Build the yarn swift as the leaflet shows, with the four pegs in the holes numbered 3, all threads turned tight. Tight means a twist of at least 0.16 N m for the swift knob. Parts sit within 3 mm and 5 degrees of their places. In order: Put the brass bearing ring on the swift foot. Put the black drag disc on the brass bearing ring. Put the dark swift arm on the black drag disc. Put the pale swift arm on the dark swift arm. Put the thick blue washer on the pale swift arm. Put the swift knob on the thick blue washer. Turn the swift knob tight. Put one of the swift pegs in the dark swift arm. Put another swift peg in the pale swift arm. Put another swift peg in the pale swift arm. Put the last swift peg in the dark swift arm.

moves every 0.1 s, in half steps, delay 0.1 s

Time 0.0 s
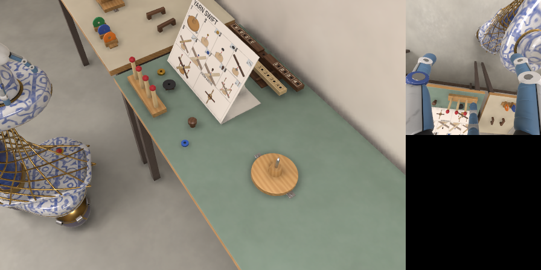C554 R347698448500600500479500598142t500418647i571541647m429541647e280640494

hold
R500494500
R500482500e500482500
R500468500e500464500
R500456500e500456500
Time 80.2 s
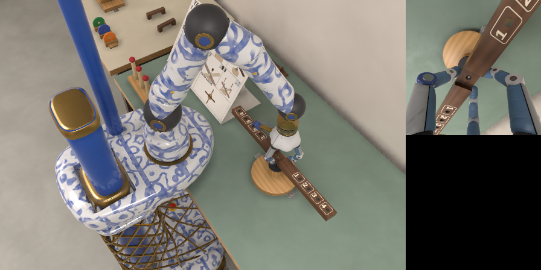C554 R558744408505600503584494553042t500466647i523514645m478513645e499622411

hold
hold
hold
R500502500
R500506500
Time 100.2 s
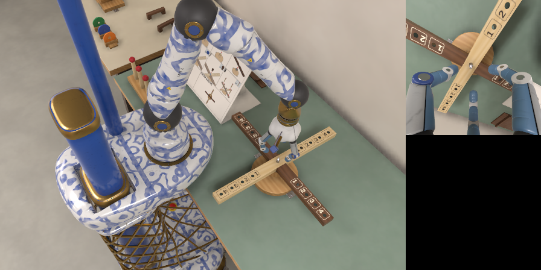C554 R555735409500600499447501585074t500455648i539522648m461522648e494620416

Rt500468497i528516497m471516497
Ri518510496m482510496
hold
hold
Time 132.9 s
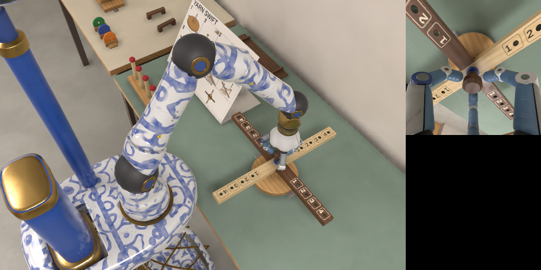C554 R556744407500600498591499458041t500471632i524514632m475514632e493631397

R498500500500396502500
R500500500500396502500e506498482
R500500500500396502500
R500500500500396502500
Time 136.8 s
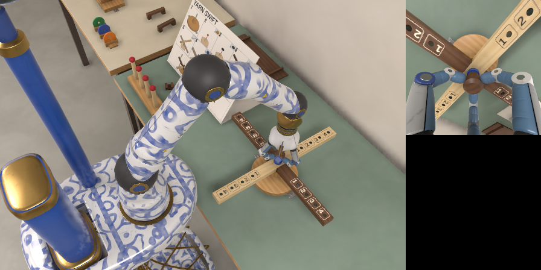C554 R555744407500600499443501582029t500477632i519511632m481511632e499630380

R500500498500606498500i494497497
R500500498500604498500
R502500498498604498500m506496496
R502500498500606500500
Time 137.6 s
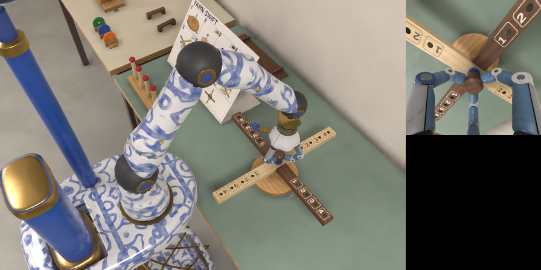C554 R556744407500600499585500553029t500477632i520511632m481511632e495630390

R500500498500604498500
R500500498500606498500
R500498498500606498500
R502500498500604498500
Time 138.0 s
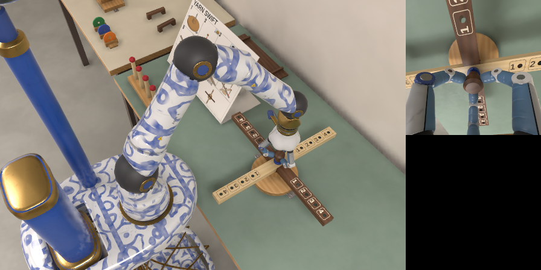C554 R555744407500600499594499466029t500477632i520511632m481511632e493631397

R502500498500604498500
R500498498500604498500i493499497m505497497
R500498498500604498500
R502500500500604498500e487512536
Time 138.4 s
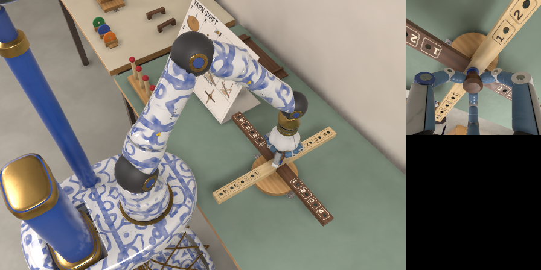C554 R555744407500600499541499409029t500476632i519511632m481511631e491633402

R502500498499604496500
R502498498499604496500
R502498498500606498500
R502500498500606498500
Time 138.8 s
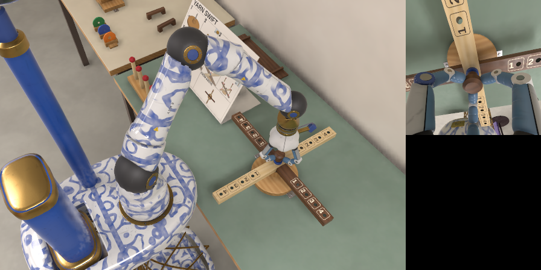C554 R555744407501600499472499404029t500476632i518512631m481510632e489635408

R502500498500604498500i496496498
R503498497500604498500
R503498497500604498500
R503500497500604498500
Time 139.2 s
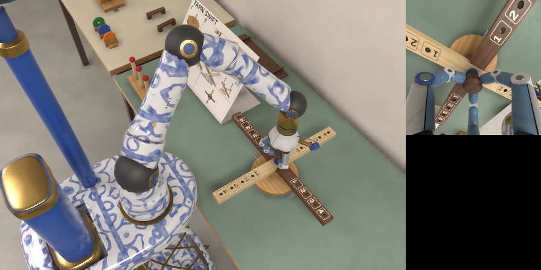C554 R555744407501600499411500454029t500477632i518511632m480512632e487639416

R502500500500576498500m506494497
R502500500500534500500
R502500498500508500500i496498497m506493496
R503500497
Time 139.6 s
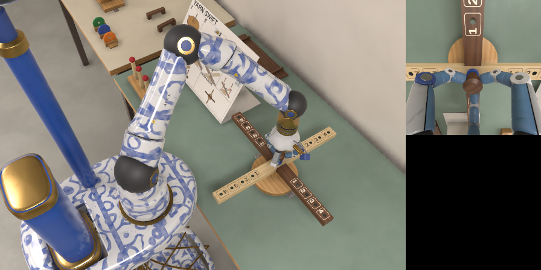C554 R555744407501600499400501497029t500477631i518511632m480513632e485643421

R500500500500500500500m505493496
hold
Rm506493496
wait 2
R500500500500500500500i496499498
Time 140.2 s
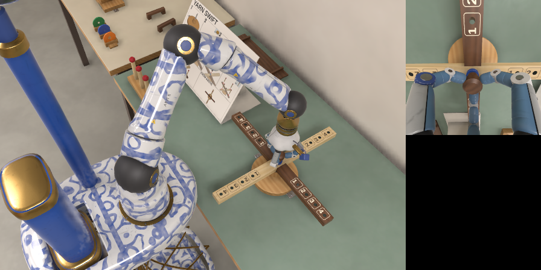C554 R555744407501600499400501498029t500477632i518511631m480512632e485643421

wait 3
Rt500502499i497499499m504495498
Rt500501500i499500500m501499500
Rt500499500i501500500m499500500
Rt500499500i501501500m499501500
Rt500498500i502501500m498501500
Rt500497500i502502500m498501500
Rt500496500i503502500m497501500
Rt500497500i504502500
hold
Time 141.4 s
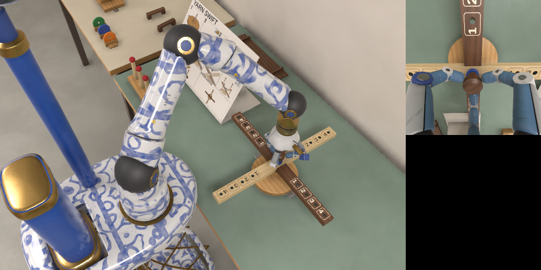C554 R555744407501600499400501498037t500473632i521513632m477514632e485643421

Rm499500500
R500500500500486500500t500500501
R502500500500444502500i501500501
R503498497498410502500
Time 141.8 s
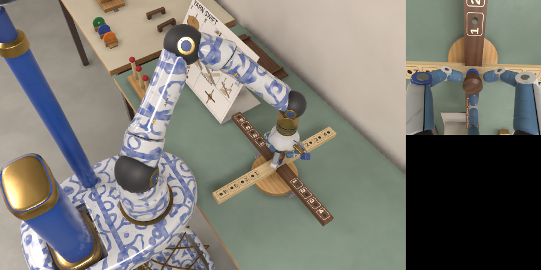C554 R555744407501600499401500487040t500472632i524514632m476514632e485642420

R503498497498398502500
R500500502500394502500
R498500500500394502500
R498500498500396502500
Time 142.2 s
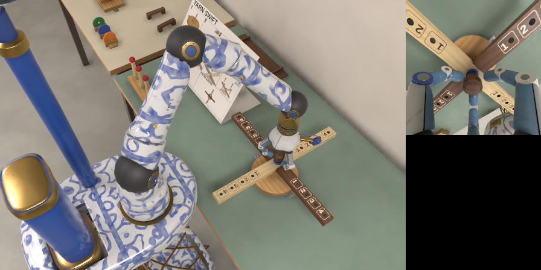C554 R556744407501600498439499421041t500472633i525514633m476514632e488638413

R500498500500396502500
R500498502500396502500
R500500500501396504500
R500500500501396504500
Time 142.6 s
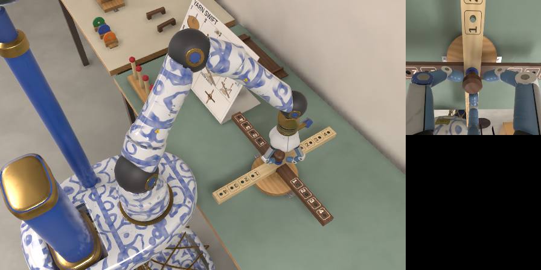C554 R555744407501600498515498401041t500472633i525514633m476514632e490634406

R500500500500396502500
R500500500500396502500
R500500500500396502500
R500498500500396502500
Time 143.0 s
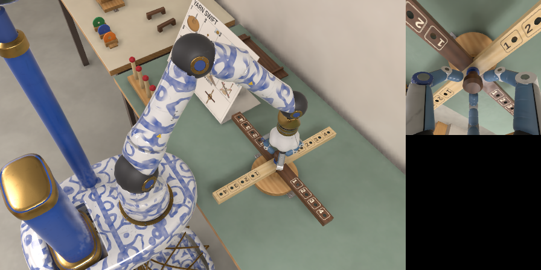C554 R556744407500600498582499442041t500472633i525514633m476514632e492632399

R498498500500396502500
R498500500500396502500
R500500500500396502500e508498482
R500500500500396502500
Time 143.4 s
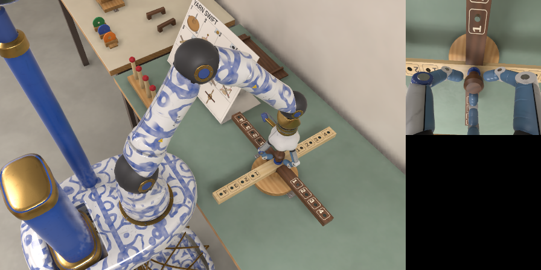C554 R555744407501600498598499519041t500472633i525514633m476514632e494631393

R500500500500396502500
R500500500500396502500
R500500500500396502500
R500500500498396502500
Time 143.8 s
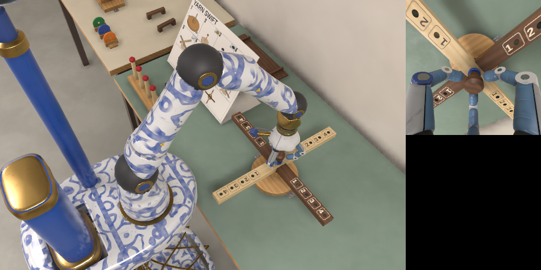C554 R555744407501600499554501584041t500472633i525514633m476514632e496630388

R500500500498396502500
R500500500500396502500
R500498500500396502500
R500498500500396502500
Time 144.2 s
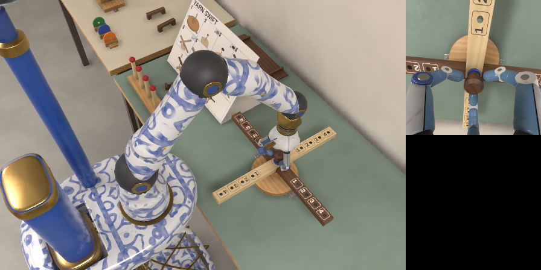C554 R556744407501600498468502595041t500472633i525514633m476514632e498630382

R500500500500396502500
R498500500500394502500
R498500500500394502500
R500500500500396502500e506504482
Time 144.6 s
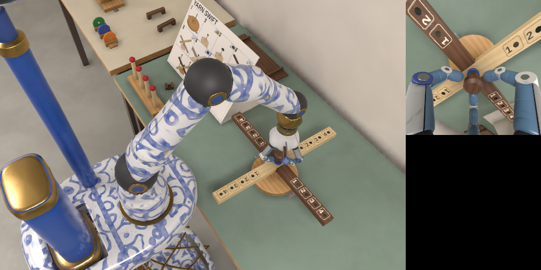C554 R555744407501600498414502551041t500472633i525514633m476514632e500630378

R500500500500396502500
R500498502502410502500
R500498500502450502500
R500500500500484500500
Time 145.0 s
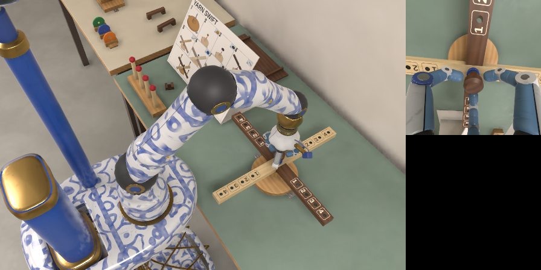C554 R556744407500600499401500483041t500472633i525514633m476514632e502631373

hold
Rt500504500i496498500m503498500
Rt500505500i495497500m504497500
Rt500505500
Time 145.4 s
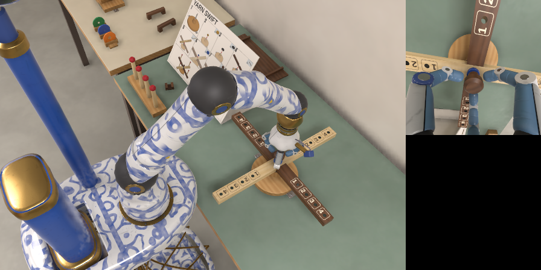C554 R556744407501600498402500480036t500475633i522513633m477513632e502631373

Rt500504500i495497500m504497500
Rt500498500i500500499m504498500
Rt500498499i499499499m501500500
Rt500501498i496498497m503499498
Rt500503498i494497497m504498497
R500500500500514500500m503498498
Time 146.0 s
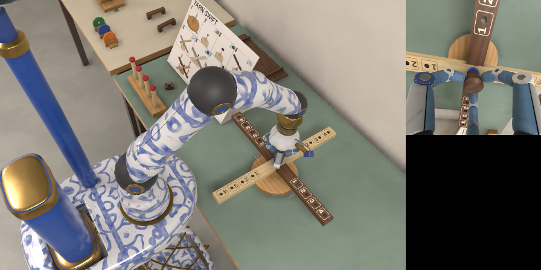C554 R556744407501600498402500480031t500476632i521512633m480511632e502631373

R500500500500554500500
R500500500500590498500m504498498
R500500500500604498500t500503499i494497497m505497497
R500498500500604498500i493497497
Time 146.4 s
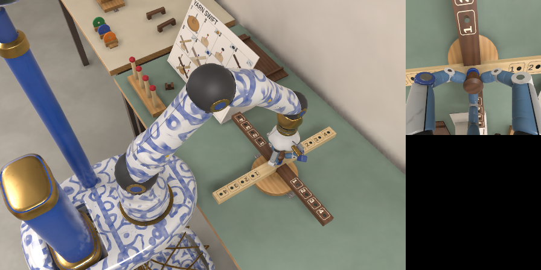C554 R555744407501600499404501528030t500476632i520511632m481511632e500631377

R502498498500604498500t500504499m506496497
R500500498500606500500t500504498i492497496
R500500500500606500500
R500500500498604498500i493496496
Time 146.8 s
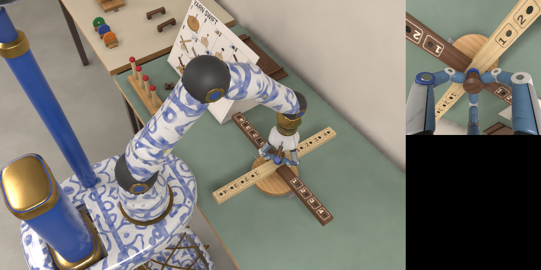C554 R555744407501600499445501584029t500477632i519511632m481511632e499630380

R500500498498604498500
R500500498500604498500
R502500498500604498500
R500500498500604498500
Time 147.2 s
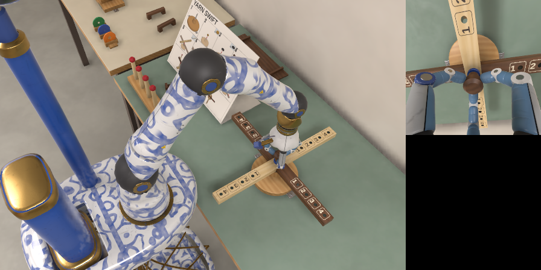C554 R556744407501600498522502598029t500477632i519511632m481511632e497630385

R500500498500606498500
R500498498500606498500
R500498498500604498500
R500500498500604498500
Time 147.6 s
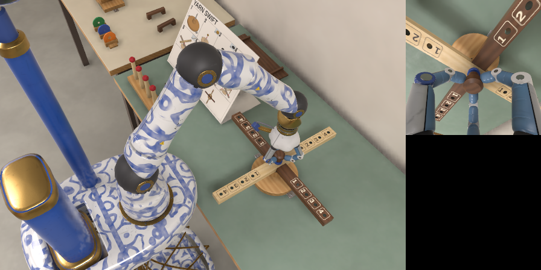C554 R556744407500600498586501551029t500477632i520511632m481511632e495631391

R500500498500604498500
R500498498500604498500
R500498498500604498500
R500500498500604498500e489506533
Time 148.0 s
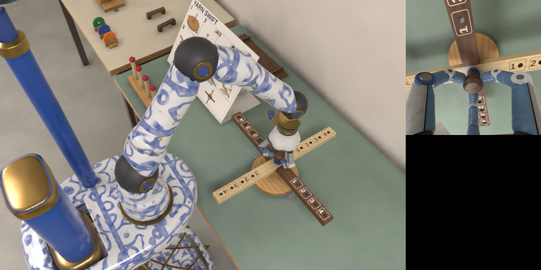C554 R556744407500600498594499465029t500477632i520510632m481511632e493632397

R500500498499604496500
R500498498499604496500
R502498498500604498500
R502500498500606498500i492498497
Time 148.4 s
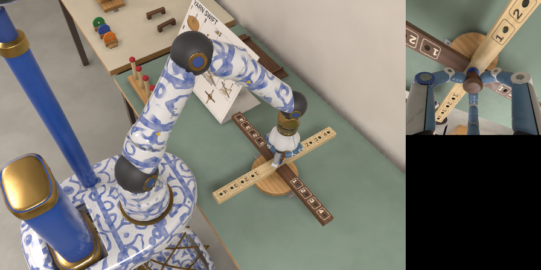C554 R555744407500600499548499413029t500476632i520510632m481511632e491633402

R502500500499606496500
R502498500500604498500
R502498498500604498500
R502500498500604498500
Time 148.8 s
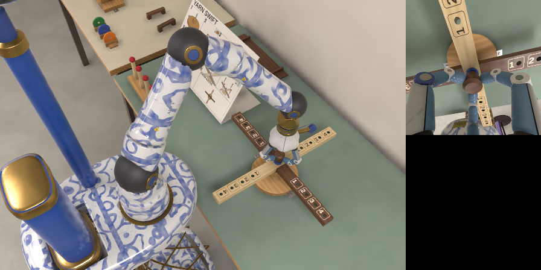C554 R555744407500600499470499405029t500476632i518511632m480510632e489636409

R502500498500604498500
R503498497499604496500
R502498498499604496500
R502500500500592498500t500504498i496497497m507494496
